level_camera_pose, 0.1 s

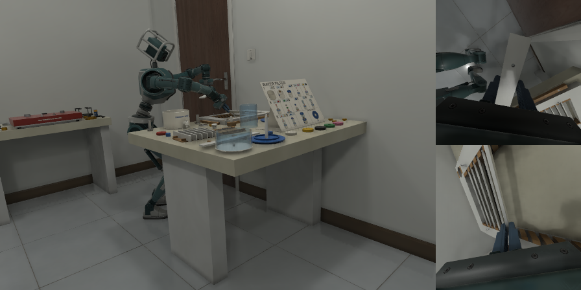R 63 254 2247, 58 71 41, -55 71 -45, 5. L -96 143 2546, 0 100 0, 99 0 -12, 35. Base. Camera 1055, -1 22 97, 100 6 0
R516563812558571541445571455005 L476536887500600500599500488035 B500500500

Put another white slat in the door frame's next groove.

R516564812558570541446571455000 L476536886500600500599500488000
